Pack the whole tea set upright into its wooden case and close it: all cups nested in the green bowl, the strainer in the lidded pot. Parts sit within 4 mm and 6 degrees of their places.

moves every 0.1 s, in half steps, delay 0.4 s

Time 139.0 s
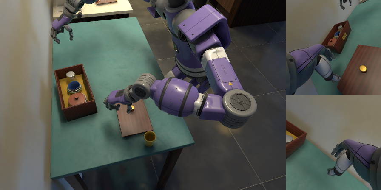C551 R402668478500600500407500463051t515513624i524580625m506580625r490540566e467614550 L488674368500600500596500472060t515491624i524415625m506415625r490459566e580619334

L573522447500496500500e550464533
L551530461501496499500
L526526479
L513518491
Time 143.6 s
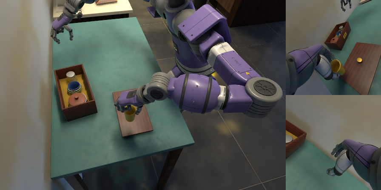C551 R402668478500600501407500463051t515513624i524580625m506580625r490540566e467613549 L492665365500600500596500471042t515482624i524424626m506425625r490457556e583616335

L414490563499504501500
L412490564500506500500
L414490563501506501500
L412490561
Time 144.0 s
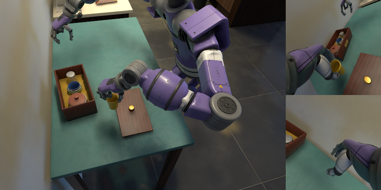C551 R402668478500600501407500463051t515513624i524580625m506580625r490540566e467613549 L475663377501600500595499469042t515482624i524424626m506425625r490457556e563625333

L411492563500504503500e400500548
L412494564499504501500
L412496564499504501500
L417502560501504501500
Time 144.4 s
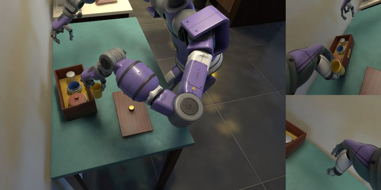C551 R402668478500600501407500463051t515513624i524580625m506580625r490540566e467613549 L457661390501600500594499465042t515482624i524424626m506425625r490457556e538631339

L423508555501504501500
L439516543500504503500
L459520527
L480520510
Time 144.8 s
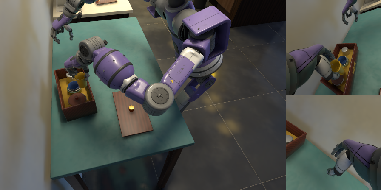C551 R402668478500600501407500463051t515513624i524580625m506580625r490540566e467613549 L436660405501600500593499462042t515482624i524424626m506425625r490457556e514631354

hold
hold
hold
L500500500
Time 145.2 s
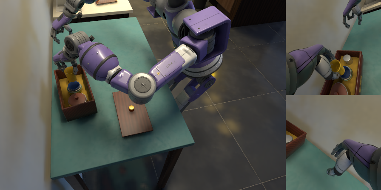C551 R402668478500600500407500463051t515513624i524580625m506580625r490540566e467613549 L425663413501600500592499460042t515482624i524424626m506425625r490457556e506631361

L500502500
L500516500
L500532500
L500538500
L499536501
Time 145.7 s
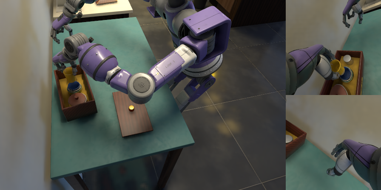C551 R402668478500600500407500463051t515513624i524580625m506580625r490540566e467613549 L424664413500600500592500460042t515482624i524424626m506425625r490457556e506632362

L500530500
L500524500e501506499
L500526500e503506497
L500532500
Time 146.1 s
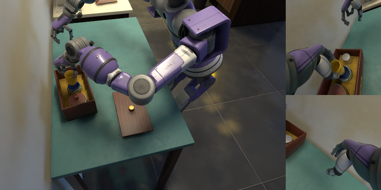C551 R402668478500600500407500463051t515513624i524580625m506580625r490540566e467613549 L424669413500600500592500460042t515482624i524424626m506425625r490457556e507635362

L500534500
L501536501
L500532500
L500528500
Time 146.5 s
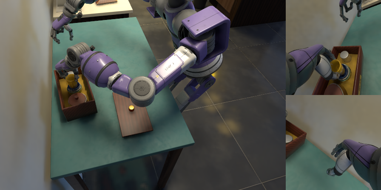C551 R402668478500600500407500463051t515513624i524580625m506580625r490540566e467613549 L424675413500600500592500460042t515482624i524424626m506425625r490457556e508637362

L500520500
L500514500
L500508500
hold
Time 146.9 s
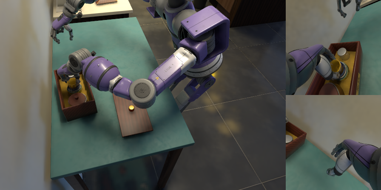C551 R402668478500600500407500463051t515513624i524580625m506580625r490540566e467613549 L424683413500600500592500460042t515482624i524424626m506425625r490457556e509641363

hold
Lt500487498i499507499m500506499
Lt500496500i500502500m500502500
Lt500501500i500499500m500499500
